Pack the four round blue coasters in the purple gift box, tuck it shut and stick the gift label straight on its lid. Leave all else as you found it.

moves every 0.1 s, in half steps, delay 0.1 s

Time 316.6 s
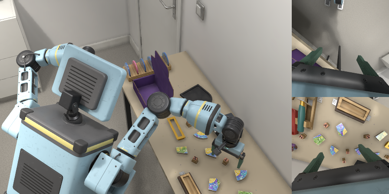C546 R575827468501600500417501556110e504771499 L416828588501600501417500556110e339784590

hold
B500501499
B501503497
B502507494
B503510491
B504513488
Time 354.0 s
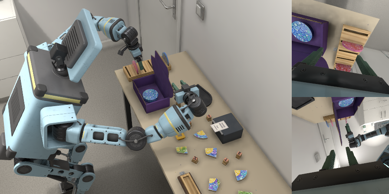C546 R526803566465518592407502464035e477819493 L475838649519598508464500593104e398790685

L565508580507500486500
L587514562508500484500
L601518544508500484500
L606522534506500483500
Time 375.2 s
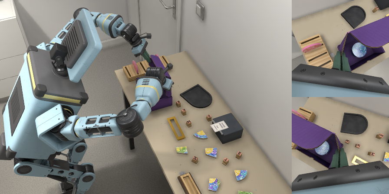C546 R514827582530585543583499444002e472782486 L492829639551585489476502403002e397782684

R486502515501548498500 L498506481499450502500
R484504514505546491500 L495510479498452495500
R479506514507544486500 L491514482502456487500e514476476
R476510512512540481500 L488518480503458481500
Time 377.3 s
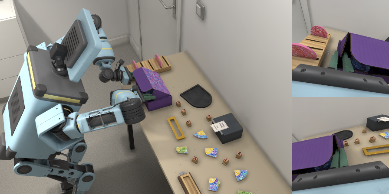C546 R498843582588533535537499407002e474784503 L480845628589532533534501406015e412785672

L493498496
L476492490
L464486486
L466486487
L468490506498498508500e482482513
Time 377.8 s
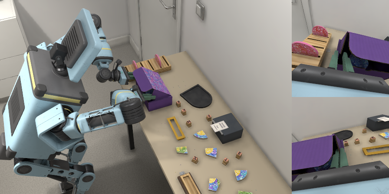C546 R498843582588533535537499407002e474784503 L476844626589532533535501406015e411785672

L468496537493498523500e447468538
L479488550494510535500e408472570
L500470540500534540500e387474573
L517454524506548541500
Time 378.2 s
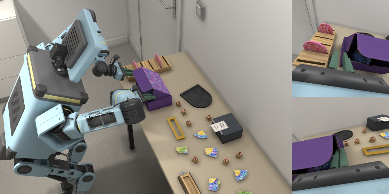C546 R498843582588533535537499407002e474784503 L470842632583546530532504405015e401780680

L521450513507550539500
L522454505506546537500
L525458495505544534500
L527460487506542532500e508486488
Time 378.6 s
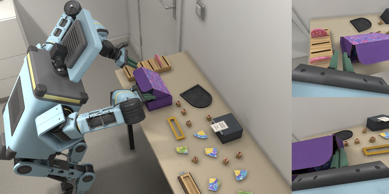C546 R498843582588533535537499407002e474784503 L474832636573568507497514401015e384771686

L531462480508542533500e534512490
L532466472511546537500e556528486
L534470464510552539540e575530471
L534476455508554542540e589520449
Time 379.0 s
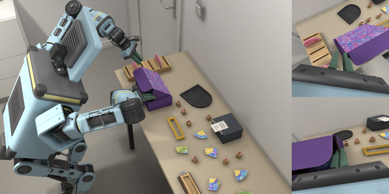C546 R498843582588533535537499407002e474784503 L481823631549586491458514410016e394773681

L535484448510554543540
L533494443511554541540
L531506444509552540540
L524516449510550539540
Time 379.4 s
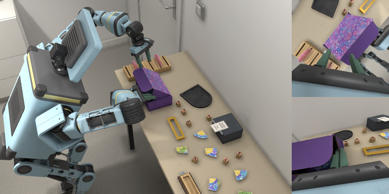C546 R498843582588533535537499407002e474784503 L488820620514598484425501434072e415775662

L517522453509546536500
L508536453507538530500
L498556450506528523500
L496550464504518513500
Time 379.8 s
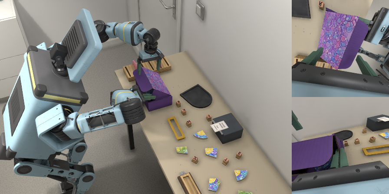C546 R498843582588533535537499407002e474784503 L490825610487599489411484458105e426781644

hold
hold
hold
R502502501500500500490 L496508503
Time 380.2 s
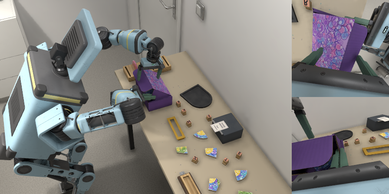C546 R498843582588533535537499407002e474784503 L489831605480598493409479465105e428785638

L494516504500502500500
L494516504
R500502500500500500513 L497512501
hold
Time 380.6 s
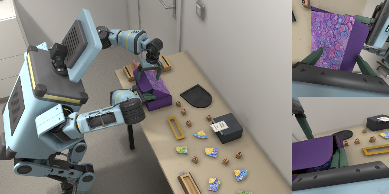C546 R498843582588533535537499407002e474784503 L488834606480598493408479466105e428785640

L500504500
hold
R497498501
R483492494 L500504500
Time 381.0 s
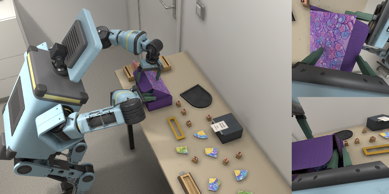C546 R498844582588533535537499407015e475784503 L488835606480598493408479466105e428786641

R469488486 L500508500
R465486485e497484496 L498510499
R473488482499500502500 L500510500501500498497
R492492462493500514500 L502518501502500492500
